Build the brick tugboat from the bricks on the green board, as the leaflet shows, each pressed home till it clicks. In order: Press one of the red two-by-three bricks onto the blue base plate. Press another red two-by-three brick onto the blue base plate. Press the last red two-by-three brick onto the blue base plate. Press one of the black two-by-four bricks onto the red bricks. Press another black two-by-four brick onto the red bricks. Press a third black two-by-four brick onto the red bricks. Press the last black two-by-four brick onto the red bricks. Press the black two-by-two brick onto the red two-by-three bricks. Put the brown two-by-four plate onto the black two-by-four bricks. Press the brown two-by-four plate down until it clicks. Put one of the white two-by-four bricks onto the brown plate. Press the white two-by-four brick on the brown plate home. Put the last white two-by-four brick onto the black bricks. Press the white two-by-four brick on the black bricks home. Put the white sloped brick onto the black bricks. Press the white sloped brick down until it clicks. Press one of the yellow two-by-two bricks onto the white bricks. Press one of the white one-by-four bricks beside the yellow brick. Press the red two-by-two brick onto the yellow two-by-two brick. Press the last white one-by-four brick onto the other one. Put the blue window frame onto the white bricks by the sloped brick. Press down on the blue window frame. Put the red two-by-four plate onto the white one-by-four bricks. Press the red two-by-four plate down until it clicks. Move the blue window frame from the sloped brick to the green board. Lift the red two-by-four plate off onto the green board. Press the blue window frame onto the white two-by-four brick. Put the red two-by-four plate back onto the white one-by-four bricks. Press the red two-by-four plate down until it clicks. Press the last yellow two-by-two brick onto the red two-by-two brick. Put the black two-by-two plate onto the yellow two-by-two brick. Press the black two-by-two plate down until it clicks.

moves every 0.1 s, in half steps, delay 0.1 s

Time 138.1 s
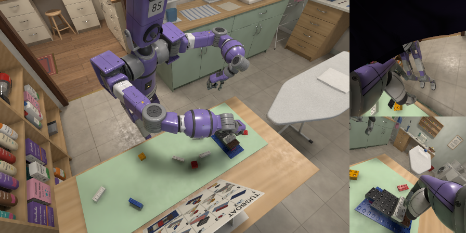C552 R568692366500600500585500552000t523547582i517549625m506543578r490540570e476635352 L556683444500600500599500487029t516484624i515423626m507457574r490460566e564635508

R500502500503500497500t498498499i500498500
R497504497510500489500i500498500
R495508495516500482500i500501500
R494510493522500478500
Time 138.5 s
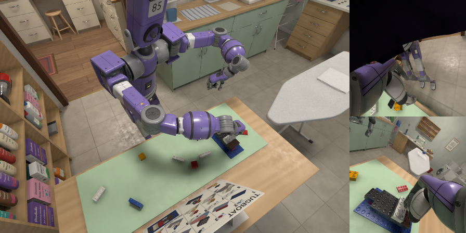C552 R568693366509599508585489552000t521545581i517547624m506543575r490540566e473638349 L556683444500600500599500487029t516484624i515423626m507457574r490460566e564635508

R494512493522500478500i500501501
R496510493520500479500i500498500
R497508495516500482500
R497506497511498487500i499500500
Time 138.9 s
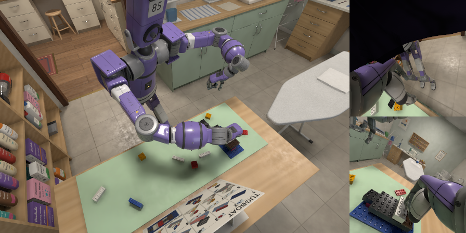C552 R567694365521596519582472550000t521545581i517547624m506543575r490540566e466647347 L556683444500600500599500487029t516484624i515423626m507457574r490460566e564635508

R498504499506498492500i500501500
hold
hold
Ri500499500
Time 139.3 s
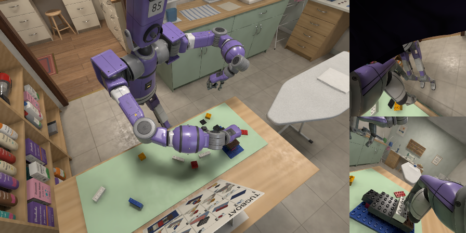C552 R567695365524595522581468549000t521545581i517547624m506543575r490540566e465649347 L556683444500600500599500487029t516484624i515423626m507457574r490460566e564635508

hold
Ri500500501
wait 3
R500500502502500500500
hold
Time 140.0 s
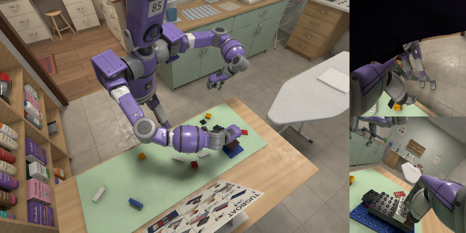C552 R567695365524594523581468549000t521544581i517547624m506543575r490540566e465650347 L556683444500600500599500487029t516484624i515423626m507457574r490460566e564635508

hold
hold
R500502498
R500506498
R500514500
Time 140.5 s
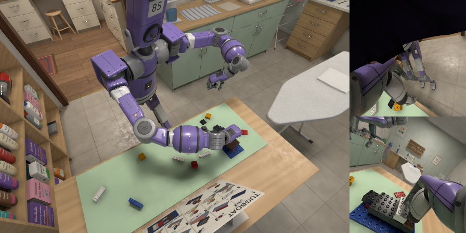C552 R567695365524594523581468549000t521544581i517547624m506543575r490540566e465650347 L556683444500600500599500487029t516484624i515423626m507457574r490460566e564635508

R500522500
R500530500
R498536500e503512505
R498538500i499502501
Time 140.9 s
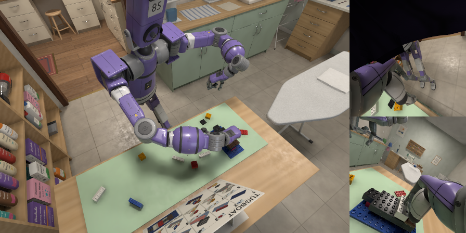C552 R568697365525594524581466549000t521544581i518547624m506543575r490540566e466652348 L555683445500600500599500487029t516484624i515423626m507457574r490460566e564635508

hold
Ri499503501
R498530500
R498518500
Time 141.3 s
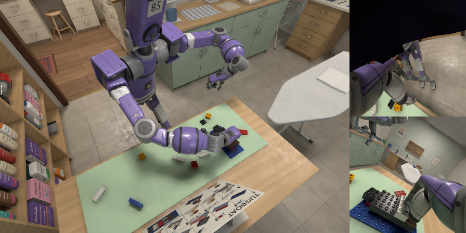C552 R567697365525594524580466549000t521544581i517546624m506543575r490540566e466651348 L555683445500600500599500487029t516484624i515423626m507457574r490460566e564635508

R500504500i499503501
R500502500i499503501
hold
hold
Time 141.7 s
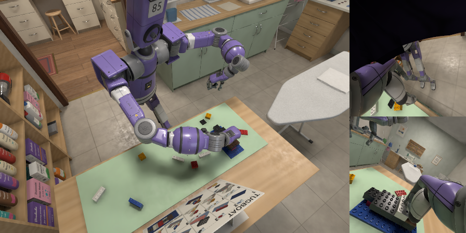C552 R567697365524594523581467549000t521545581i517548625m506543575r490540566e465651347 L556683444500600500599500487029t516484624i515423626m507457574r490460566e564635508

hold
R500502502
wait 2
Lt499500500
Lt499503501i500496501m499500505
Ri500501500 Lt499511501i503488501m499497521
Lt500521500i505478499m498475542
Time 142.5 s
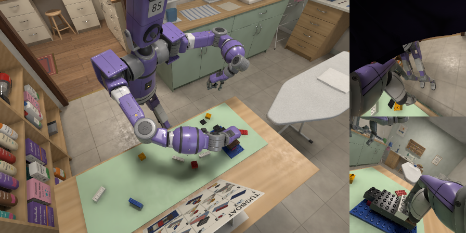C552 R567697365524594523581468549000t521545581i517549625m506543575r490540566e465651347 L556683444500600500599500487036t515488625i516417627m506457582r490460566e564635508

Lt500523498i506478498m500451543
R500502500i499503501 Lt501517497i506487498m500443527
Ri499504501 Li504493499m502465508
Ri499503501 Lm501482500
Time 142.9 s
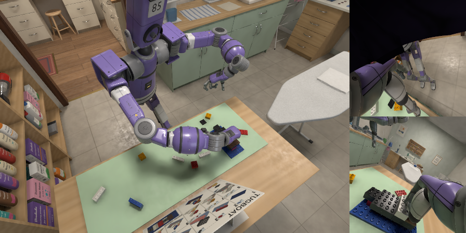C552 R567697365524594523581468549000t521545581i517550625m506543575r490540566e465651347 L556683444500600500599500487096t515511623i523396625m505400625r490460566e564635508

Lt500501500m501493500
Ri499502501
Ri500499500
Ri500497499
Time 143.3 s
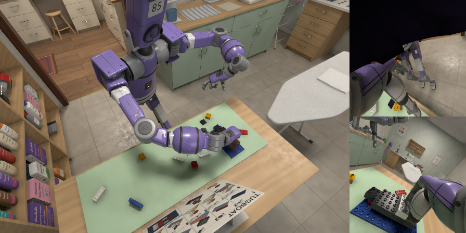C552 R567697365524594523581468549000t521545581i517552626m506543575r490540566e465651347 L556683444500600500599500487096t515512623i524394624m506393625r490460566e564635508

Ri501495498
R500496500 Lt500496501i500508501m500505500
R500488500i501496499
R495474497i501496499 L496496493t500495501m500505500
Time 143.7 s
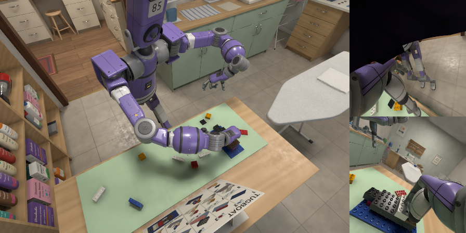C552 R567696365524594523581468549000t521545581i517547624m506543575r490540566e465650347 L556683444500600500599500487095t515509624i524401625m506397625r490460566e564635508

R488460495498500500500i500499500 L491490478500498500500t500497501m500500499
R467460483497500503500i499501500 L479494456t500494501i500502501m500502500
R437470470493500506500e443468460 L469510429500498500500t500498500i500499500m500502500
R414484457492502508500e423468455 L461524413500498500500t500498500i500501500
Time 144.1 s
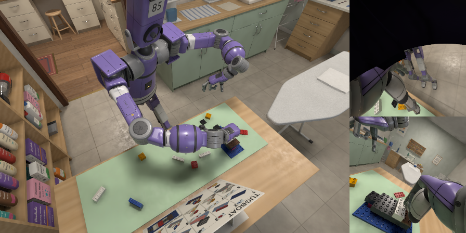C552 R561689362522595520581471550000t521544580i517546624m506543575r490540566e459645342 L552683436500600500599500488087t516503625i524403626m506400625r490460566e567637501

R403486453492502510500e414470457 L456530403500496500500t500495501i500503501m500504501r500500498
R401488454493500512500e414474465 L456532403t499501500i500499500m500501500r500500501
R401484454492500510500e413474471 L456532403498496500500r500500501
R400486452492500510500e415474479 L456530403
